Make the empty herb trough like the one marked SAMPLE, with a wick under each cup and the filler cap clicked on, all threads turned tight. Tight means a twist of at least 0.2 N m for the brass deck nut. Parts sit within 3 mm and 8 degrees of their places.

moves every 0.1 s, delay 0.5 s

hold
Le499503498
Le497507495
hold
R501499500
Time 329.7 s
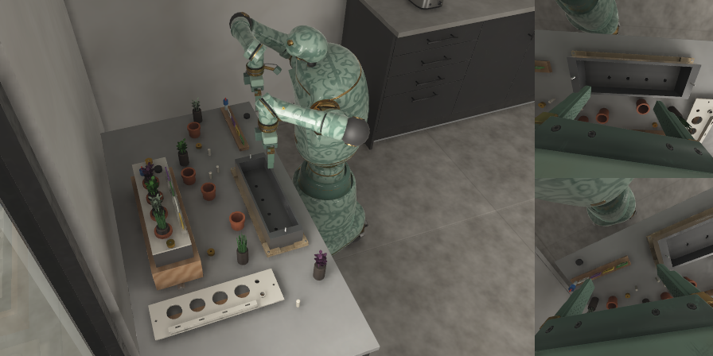C546 R491794641500600500517500401110e474750711 L501799567498600500516500401110e569748541

R501499501 L501499501
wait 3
Re505492502
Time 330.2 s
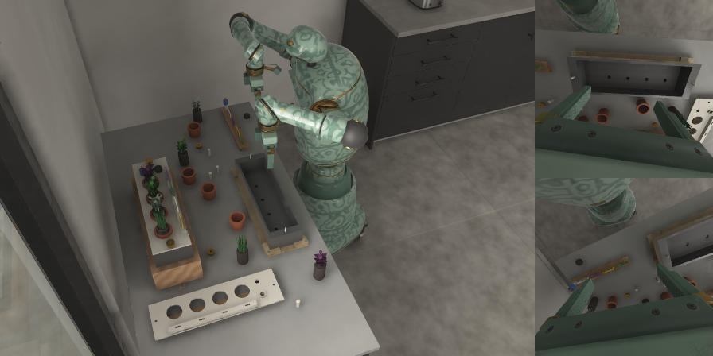C546 R490794641500600500517500401110e474750711 L500799567498600500517500401110e568750540

Re513480505
Re519473506
Re522472505
R501499500e523474503
Re524476502
hold
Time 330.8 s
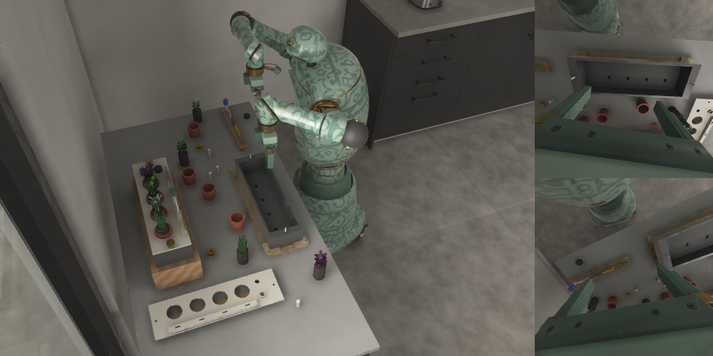C546 R490794641500600500517500401110e475749711 L500799567498600500517500401110e568750540

hold
hold
hold
hold
Re502496500 L501500500e499500497
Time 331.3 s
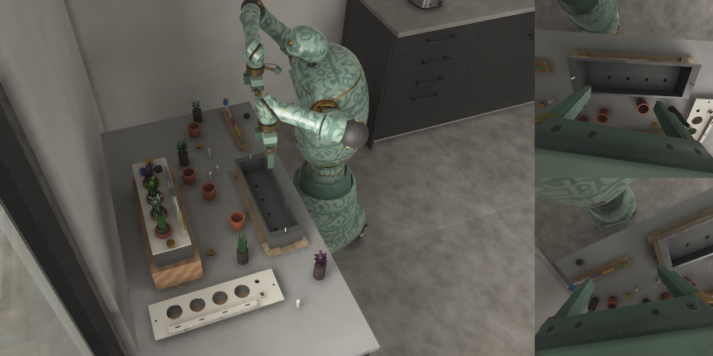C546 R491794641500600500517500401110e486735713 L501799567498600500517500401110e568750540

R500501501e502493500 Le498498496
Re500492500 L500501500e498495496
Re499492499 Le498493496
Re499491499 Le498492496
R500500500e499489498 Le499490496
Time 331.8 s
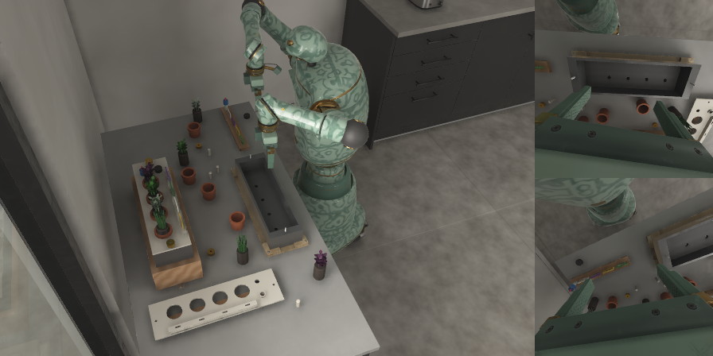C546 R491794641500600500517500401110e487734713 L501799567498600500517500401110e568750540

Re500488498 Le498489496
Re500488498 Le498489496
Re499489498 Le498489496
Re499488498 Le498488496
Re500487497 Le498488496
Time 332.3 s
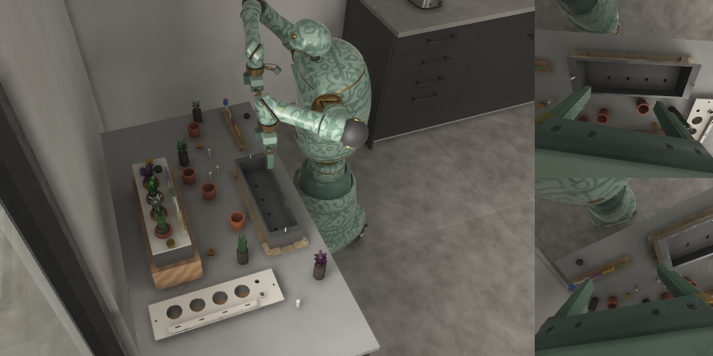C546 R490794641500600500517500401110e487730713 L500799567499600500517500401110e568747538

Re500487497 L501499500e498487497
Re499489497 Le498487498
Re500490498 Le498489498
R500499500e500492498 L501499501e499491498
Re500493499 Le499493499
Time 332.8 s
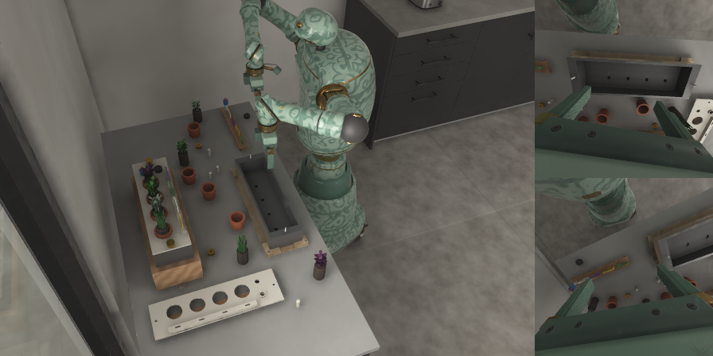C546 R490794641500600500517500401110e487723712 L500799567499600500517500401110e567741536

R501498500
Re500497500 L500498500e499496500
Le500497500
L500499500
hold
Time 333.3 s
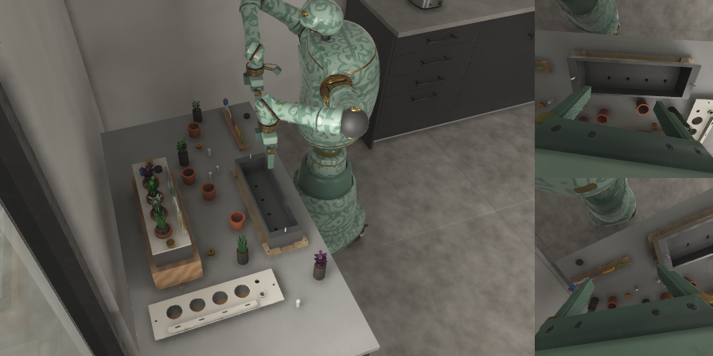C546 R491794641501600500517500401110e487717710 L501799567498600500517500401110e566734535

hold
hold
B498497494
B493489479
B487480462
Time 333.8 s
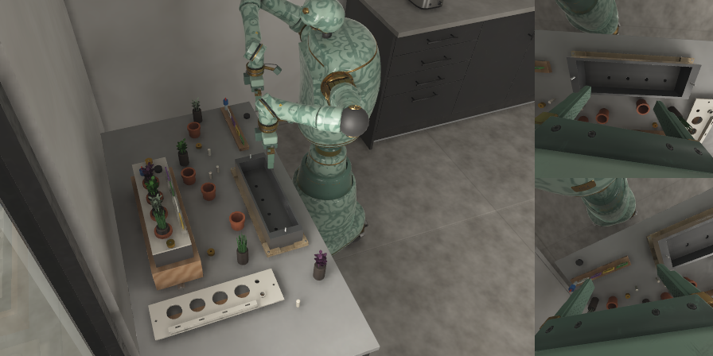C546 R491794641501600500517500401110e487716710 L501799567498600500517500401110e565733534

B483475452
R501499504 B483474452
B486479462
B493489480
hold
L499501496
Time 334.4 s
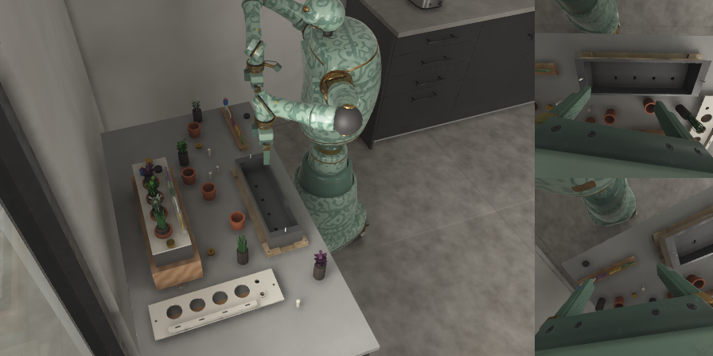C546 R491794650501600501511501401110e492716719 L497799576498600501511501401110e559733540

hold
hold
hold
hold
hold
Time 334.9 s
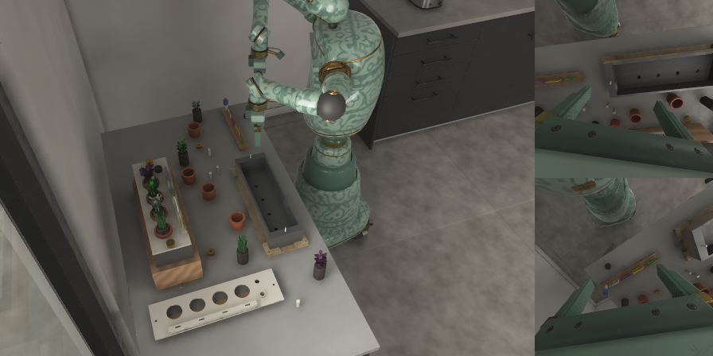C546 R494794669500600500500500400110e502716737 L492799595498600500500500400110e550732551

hold
hold
B501499502
B505497511
B512494525
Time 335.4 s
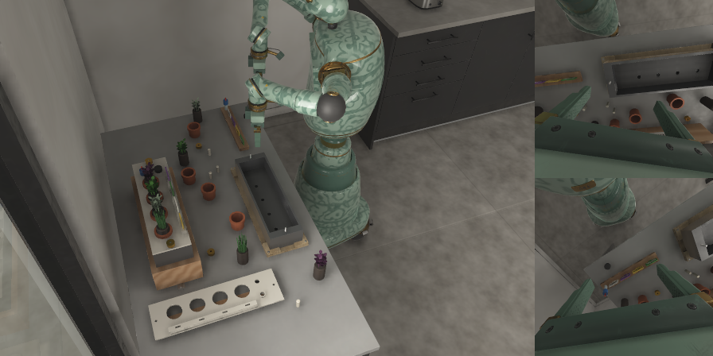C546 R494794669500600500500500400110e502716737 L492799594498600501500501400110e550733551

B518492536
B521490542
B521490543
B518491538
B513493526
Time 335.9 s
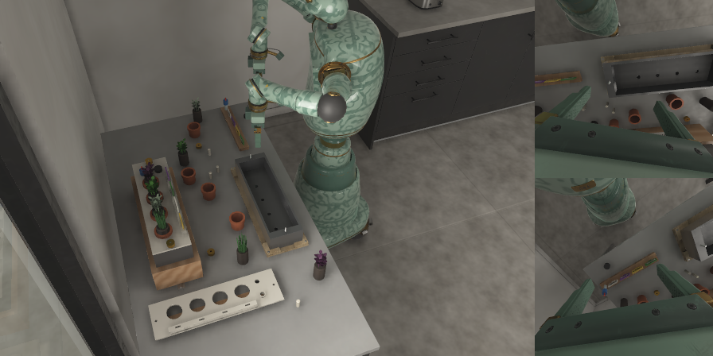C546 R494794668500600500501500400110e500716737 L492799594498600501501501400110e551733551

B506497512
hold
hold
hold
hold
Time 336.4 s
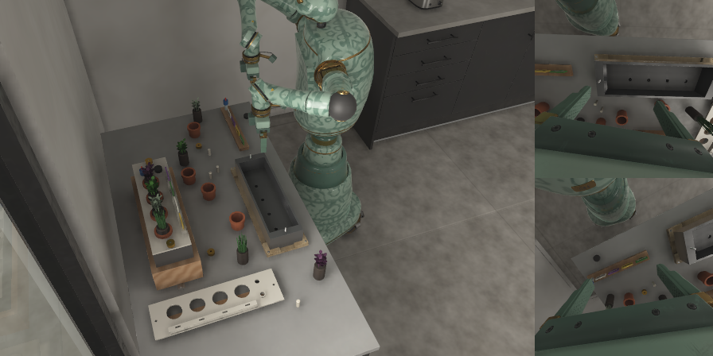C546 R486794660501600500515500401110e483716729 L495799587498600500515501401110e560733553

B500501501
B504505511
B510513528
B515521542
B518525549
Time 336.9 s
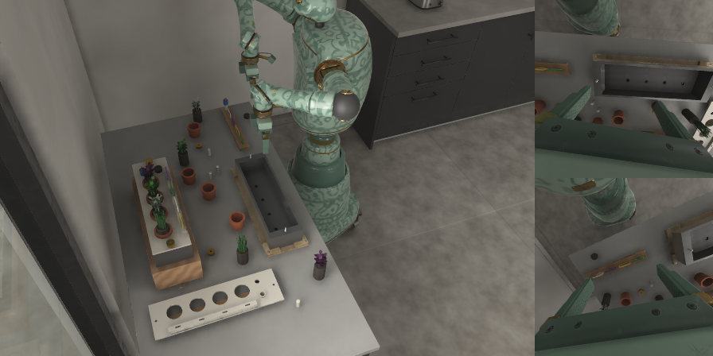C546 R485794659500600500518500402110e481716728 L496799586498600500518501402110e561733554

B517523546
B512517535
B506508517
hold
hold
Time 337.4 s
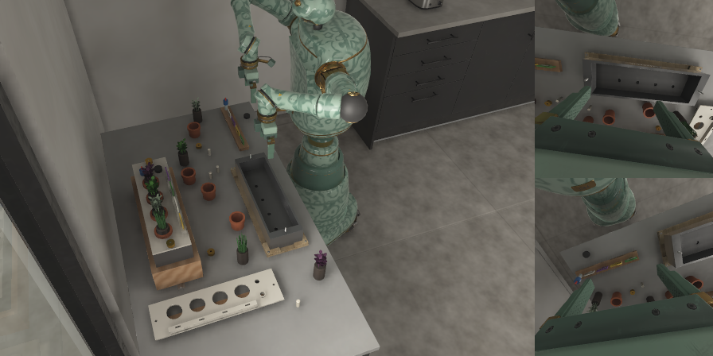C546 R485794648500600500525500403110e475716716 L501799576498600500525500403110e568733548

hold
hold
hold
hold
hold
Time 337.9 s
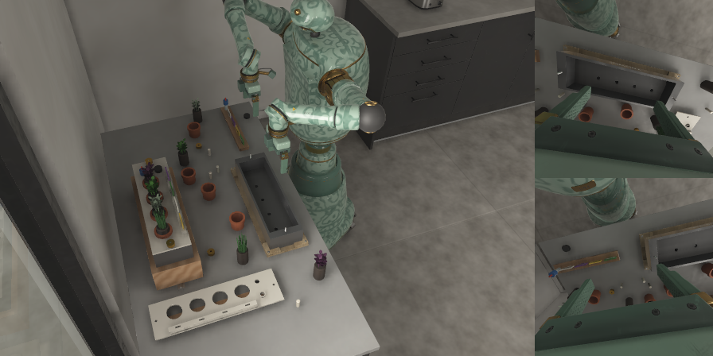C546 R486794631500600500534500406110e469716698 L509799561498600500534501406110e578733541

hold
hold
B498501496
B492505484
B483511467
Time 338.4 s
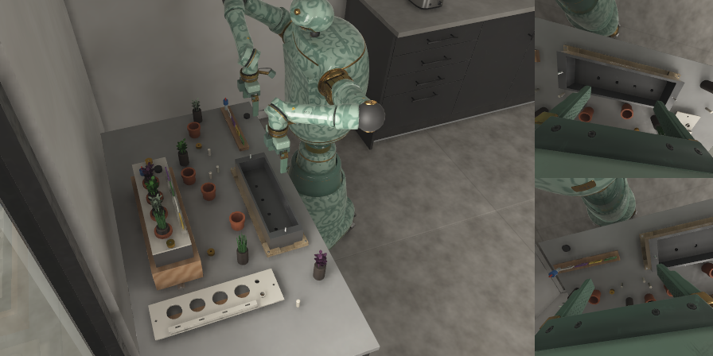C546 R485794631500600500534500406110e469716698 L509799561498600500534501406110e578733541

B476516451
B471520441
B468522435
B468522435
B470520440
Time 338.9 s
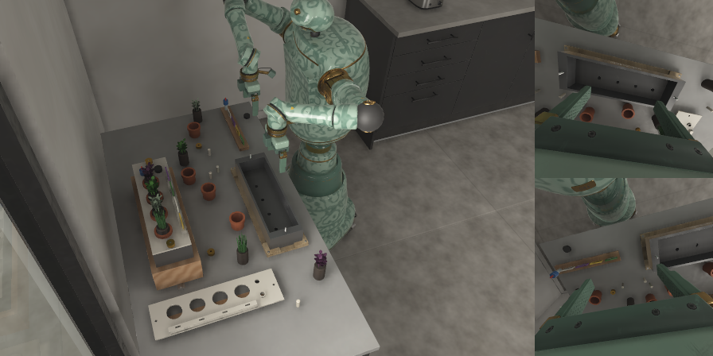C546 R486794633501600500532500405110e471716700 L507799562498600500532500405110e577733540

B476516451
B483511466
B491506483
hold
hold
